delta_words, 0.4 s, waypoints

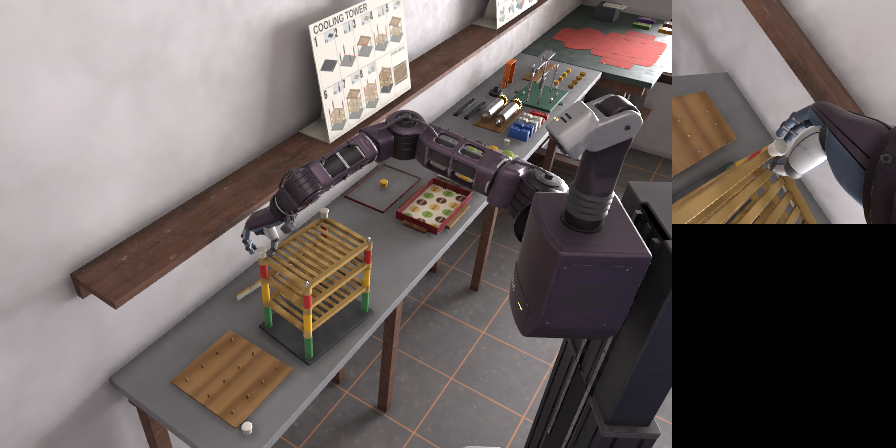R -157 834 985, 0 100 0, -96 0 28, 31, tips 12 17 105, 20 61 106, 5 61 105, -8 34 51, -18 33 47. Base. Camera 1090, 0 61 79, 100 -1 0

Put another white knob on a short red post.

R up 11 near 5 close 1t500501500i500500500m501500500r500500503l501499503 B500500500
